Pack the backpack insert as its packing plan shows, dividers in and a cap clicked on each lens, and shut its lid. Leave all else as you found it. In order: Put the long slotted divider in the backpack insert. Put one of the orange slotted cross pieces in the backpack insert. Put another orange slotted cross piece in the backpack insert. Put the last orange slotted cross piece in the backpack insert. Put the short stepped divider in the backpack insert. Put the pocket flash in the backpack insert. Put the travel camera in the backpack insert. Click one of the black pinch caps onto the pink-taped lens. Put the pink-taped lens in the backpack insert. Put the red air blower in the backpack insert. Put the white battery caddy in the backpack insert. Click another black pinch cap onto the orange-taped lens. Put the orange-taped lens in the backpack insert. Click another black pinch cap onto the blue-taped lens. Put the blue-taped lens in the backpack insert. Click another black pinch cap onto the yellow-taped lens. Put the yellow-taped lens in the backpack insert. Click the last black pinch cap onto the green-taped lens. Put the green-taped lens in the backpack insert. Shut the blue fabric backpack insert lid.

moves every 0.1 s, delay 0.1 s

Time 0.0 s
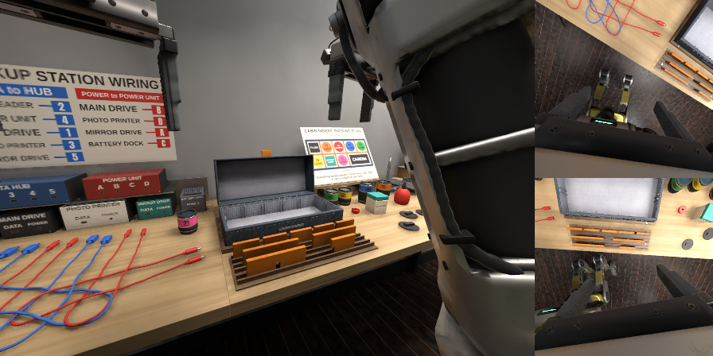C514 R546491351500600500579500561110e527471290 L465497296500600500579500561110e444476236 E463515

hold
R500499500 L500499500
R500495500e500495500 L500495500e500495500
R500490500e500489500 L500490500e500489500
R500485500e499484500 L500485500e499484500
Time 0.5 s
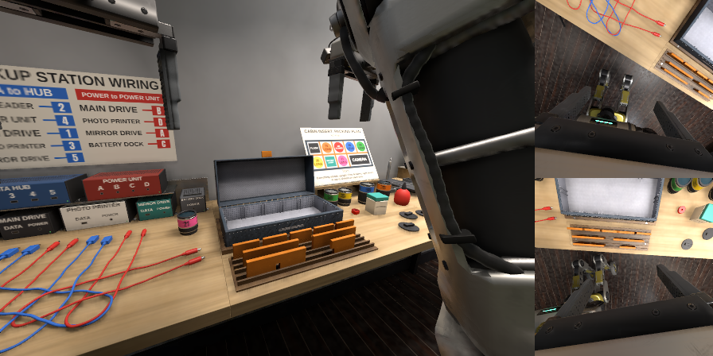C514 R546491351500600500579500561110e527472290 L465496296500600500579500561110e444477236 E463515

R500481500e500481500 L500481500e500481500
R500477500e501480501 L500477500e502480501
R500475500e505479501 L500475500e506479500
R500476500e506478499 L500476500e507478499
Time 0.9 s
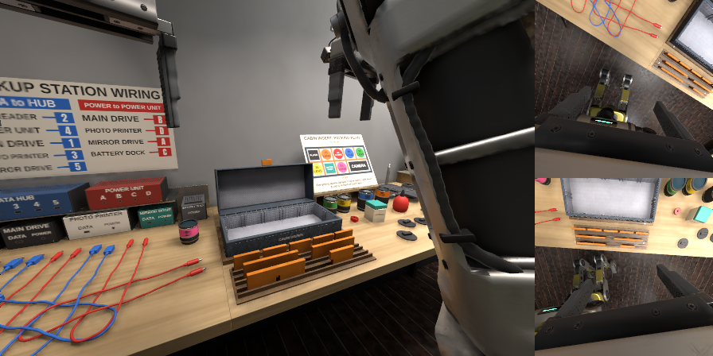C514 R546490351500600500579500561110e528471291 L465495296500600500579500561110e446476236 E463515

R500479500e503479499 L500478500e503479499
R500480500e501479500 L500480500e501479500
R500480500e501479500 L500480500e501479500
R501480500e499480500 L500481500e498480500
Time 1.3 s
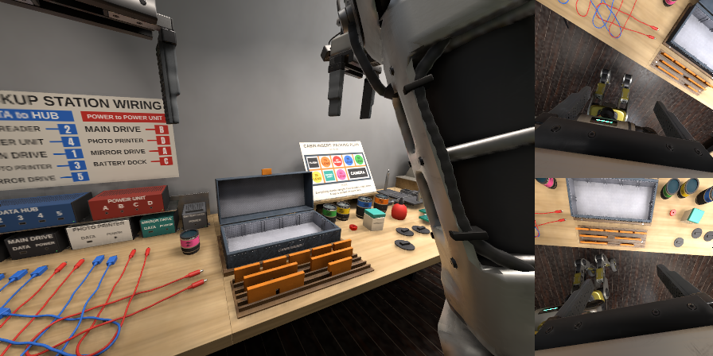C514 R546490351500600500579500561110e529471291 L465495296500600500579500561110e447476236 E463515

R500480500e500480500 L500480500e499480500
R499481500e498480500 L500481500e499480501
R500480500e501479500 L500480500e501479500
R500480500e499480500 L500480500e499480500
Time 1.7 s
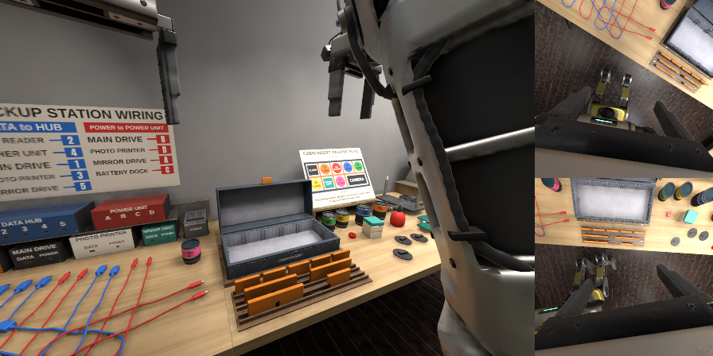C514 R546490351500600500579500561110e528472291 L465495296500600500579500561110e446477236 E463515

R501479500e500480500 L500479500e500480500
R500479500e501479500 L500479500e501479500
R500479500e501479499 L500479500e501479500
R500480500e500479500 L500480500e500479500
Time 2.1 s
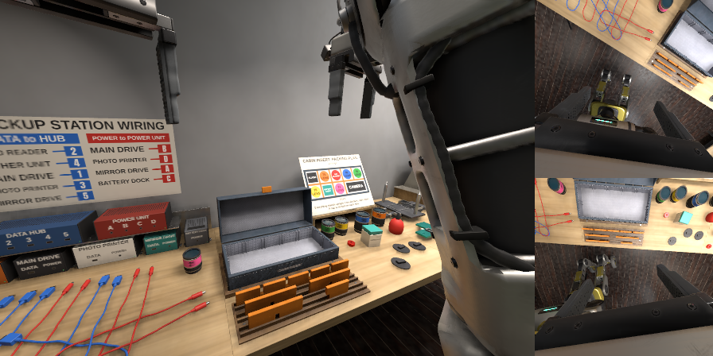C514 R546490351500600500579500561110e529472291 L465495296500600500579500561110e446477236 E463515

R500481500e498480500 L500480500e498480500
R500480500e498480500 L500480500e499480500
R500480500e499480500 L500480500e499480500
R500480500e499480500 L500480500e499480500
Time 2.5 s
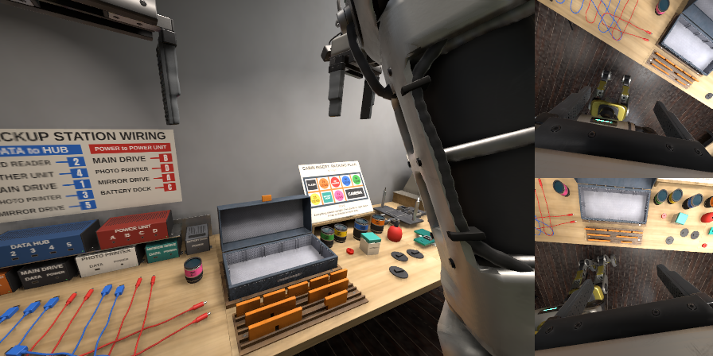C514 R546490351500600500579500561110e528471291 L465495296500600500579500561110e446476236 E463515

R500480500e499480500 L500480500e499480500
R500481500e496481501 L500481500e497481501
R500484500e495481500 L500484500e494481500
R499489500e496484498 L500489500e495484499
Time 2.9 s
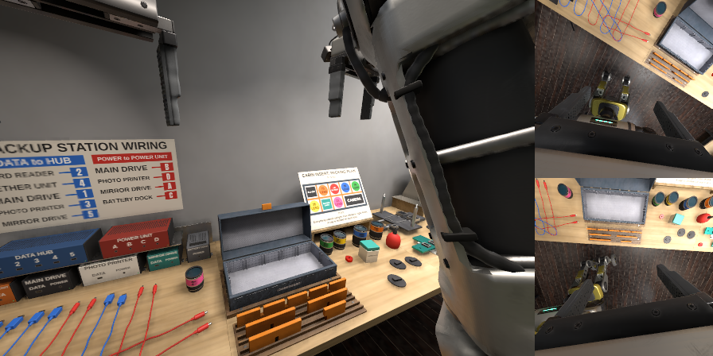C514 R546490351500600500579500561110e527472291 L465495296500600500579500561110e445477236 E463515

R500494500e499491499 L500494500e498491499
hold
hold
hold
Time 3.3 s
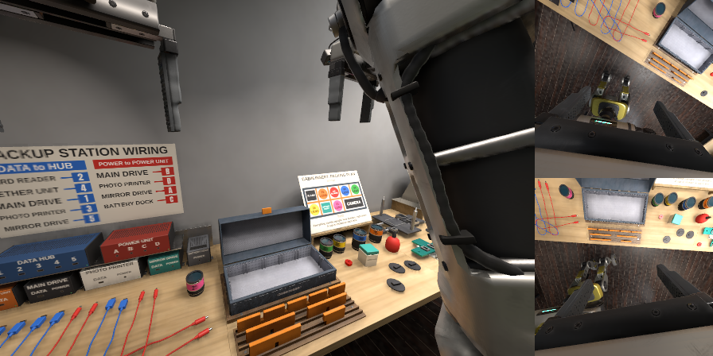C514 R546492351500600500579500561110e527471290 L465497296500600500579500561110e444476236 E463515

hold
L493505495
L486512489
L478519483
L473524478
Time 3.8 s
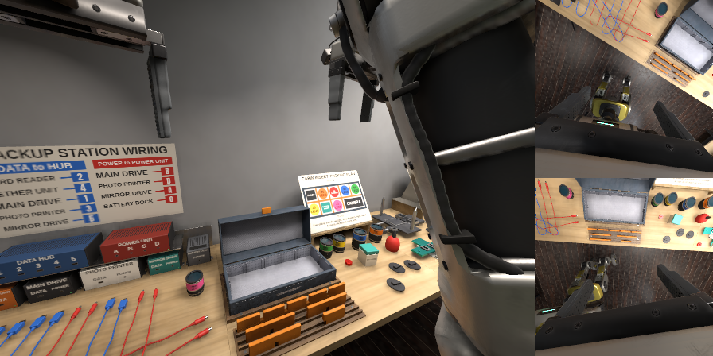C514 R546491351500600500579500561110e527471290 L461500293500600500579500561110e435475230 E463515

L470527476e464501468
L468528475e466504467
L468528474e467509468
L467528474e468512469
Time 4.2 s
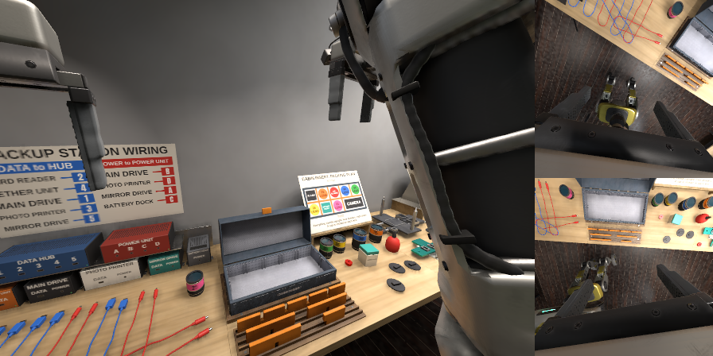C514 R546492351500600500579500561110e527471290 L448513282500600500579500561110e420478216 E463515

L467528474e470514470
L468529474e472516470
L468529474e474519470
L467529474e476521470
